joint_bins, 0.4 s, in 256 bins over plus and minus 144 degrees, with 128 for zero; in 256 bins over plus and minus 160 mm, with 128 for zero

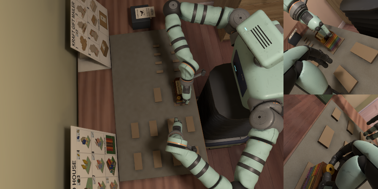R joints 97 45 -84 128 86 -60 50, 347 25 71, -3 -10 -99, 22 97 -11, 6, tips 14 25 90, 16 52 92, 5 36 56. L joints 56 72 -36 113 -94 92 100, 424 202 114, 0 0 -100, 20 98 0, 71, tips 13 2 104, 18 -81 105, 3 -81 105. Torso joints 193. Base. Camera 561 431 1248, 1 -36 -93, -99 11 -5

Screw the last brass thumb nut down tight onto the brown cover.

135 121 123 132 125 104 188 0 128 128 128 128 128 128 128 128 127 128 128 128 128 128 128 128 225 128 128 128 128 128 128 128 128 128 128 128 128 128
